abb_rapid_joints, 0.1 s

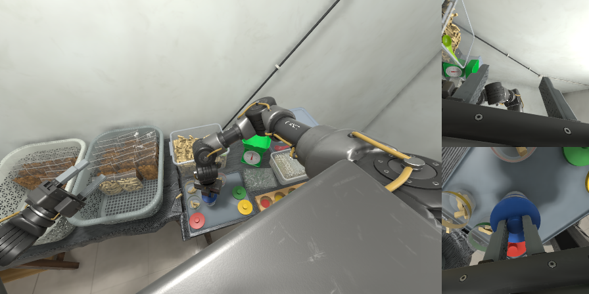R joints 66 20 -109 97 -64 -25 29, 405 -143 97, -1 2 -100, -71 -71 0, 22. L joints 10 21 10 116 -66 3 134, 512 165 411, 50 -86 0, 0 0 100, 75. Torso joints 899. Base. Head -30 52. Camera 115 -38 838, 53 -31 -79, -50 -87 0
T_ROB_R: MoveAbsJ [65.7,20.4,-108.6,97.2,-64.4,-24.7,29.4], vmax, fine, tool0;
T_ROB_R: g_MoveTo 22.1;
T_ROB_L: MoveAbsJ [10.5,21.2,9.7,115.5,-65.7,3.2,133.6], vmax, fine, tool0;
T_ROB_L: g_MoveTo 74.6;
Set_torso [899.2];
Set_base [0.0,0.0,0.0];
Set_head [-30.1,51.9];

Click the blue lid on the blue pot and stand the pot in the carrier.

T_ROB_R: MoveAbsJ [64.9,20.2,-109.0,95.5,-63.1,-24.8,27.7], vmax, fine, tool0;
T_ROB_R: g_MoveTo 0.1;
T_ROB_L: MoveAbsJ [10.5,21.2,9.7,115.5,-65.7,3.2,133.5], vmax, fine, tool0;
Set_base [0.0,-0.1,0.0];
